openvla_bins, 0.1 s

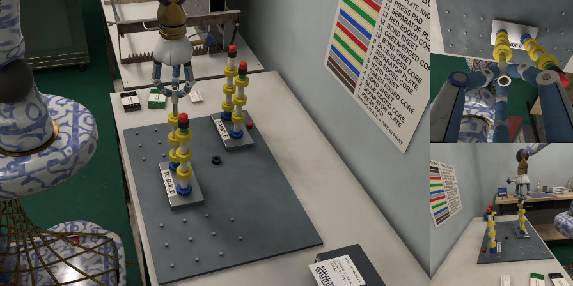R -97 -129 1050, -4 74 67, -6 67 -74, 12, tips 0 -11 146, 14 8 146, -13 8 146. Base. Camera 913, 4 -74 -67

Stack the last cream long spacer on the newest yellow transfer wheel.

128 133 133 128 128 128 0 128 128 128 128 128 128 128 128 128 128 128 128
